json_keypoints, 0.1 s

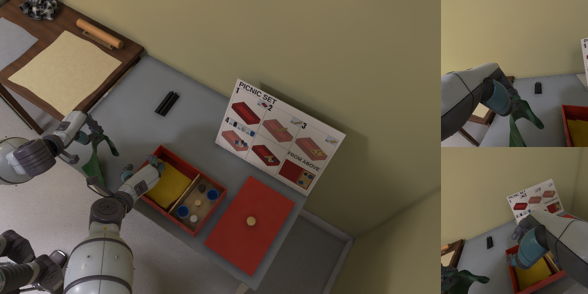R 527 -364 259, 43 61 -67, 82 -57 1, 42, tips 21 27 153, 30 90 155, 6 89 155. L 545 -162 244, 41 -10 -91, -82 -47 -32, 0, tips 21 -44 153, 30 -60 154, 6 -57 153. Base. Camera 281 -810 1287, 38 23 -90, 54 -84 1
{"right": {"points": [475.4, -436.6, 338.9, 501.1, -345.9, 258.3, 552.2, -381.3, 258.8], "thumb": [21.4, 26.7, 153.1], "index": [30.1, 89.5, 154.7], "middle": [5.5, 88.9, 154.8]}, "left": {"points": [496.7, -149.5, 353.1, 537.2, -166.5, 241.0, 553.7, -157.1, 247.3], "thumb": [20.7, -44.3, 152.8], "index": [29.5, -60.2, 154.1], "middle": [5.6, -57.2, 152.7]}, "base": [0.0, 0.0, 0.000]}

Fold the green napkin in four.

{"right": {"points": [475.4, -436.5, 339.1, 501.0, -345.8, 258.5, 552.2, -381.3, 258.9], "thumb": [21.6, 26.4, 153.1]}, "left": {"points": [539.9, -120.6, 396.2, 572.2, -149.8, 283.9, 589.3, -139.5, 288.0], "thumb": [24.6, -72.3, 141.8], "index": [28.8, -40.8, 145.3], "middle": [6.7, -50.3, 148.9]}}
